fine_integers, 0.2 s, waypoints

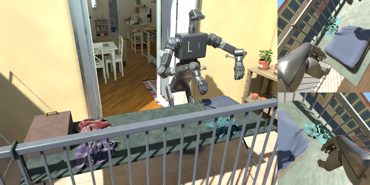R 532 -177 932, 0 -1 -100, 99 16 0, 30, tips 15 24 124, 21 70 125, 4 70 125, -12 70 122, -28 72 109. L 464 195 982, 0 0 -100, -86 51 0, 31, tips 15 -23 124, 21 -69 126, 4 -70 125, -12 -70 121, -27 -73 110. Base. Camera 1798 -1045 1623, -88 23 -42, 27 96 -4
53152,-17682,93246,20272,23924,-48,3037,1495,2422,12415,2136,6957,12536,420,6961,12487,-1229,7013,12184,-2769,7214,10939,46446,19502,98226,15500,-27275,21,3117,1463,-2349,12442,2059,-6923,12578,394,-7009,12499,-1232,-6973,12115,-2720,-7259,10957,0,0,0

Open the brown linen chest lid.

53155,-17702,93239,20274,23931,-36,3046,1478,2353,12409,2080,7027,12532,421,6958,12490,-1237,7040,12193,-2769,7228,10941,46451,19476,98231,15504,-27277,11,3113,1440,-2300,12420,2061,-6920,12580,416,-7058,12467,-1237,-6897,12131,-2717,-7264,10955,0,-3111,6
